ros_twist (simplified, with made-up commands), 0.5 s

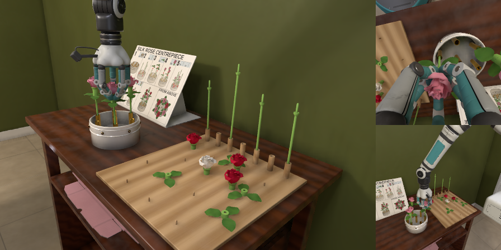R 517 286 180, -4 -2 -100, 90 43 -4, 8, tips 0 -12 145, 12 -4 145, 7 10 145, -7 10 146, -11 -4 145. Base. Camera 135 -471 418, 63 69 -37, 75 -66 3

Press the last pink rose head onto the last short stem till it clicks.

twist: {linear: {x: 0.000, y: -0.001, z: -0.005}, angular: {x: 0.01, y: 0.00, z: 0.25}}
gripper: {position: 0.000}
thumb: {thumb_x: 0.000, thumb_y: -0.033, thumb_z: 0.024}
index: {index_x: 0.044, index_y: -0.014, index_z: 0.035}
middle: {middle_x: 0.029, middle_y: 0.040, middle_z: 0.037}
ring: {ring_x: -0.030, ring_y: 0.039, ring_z: 0.039}
little: {little_x: -0.046, little_y: -0.016, little_z: 0.039}
cmd_vel: {linear: {x: 0.000, y: 0.000}, angular: {z: 0.000}}
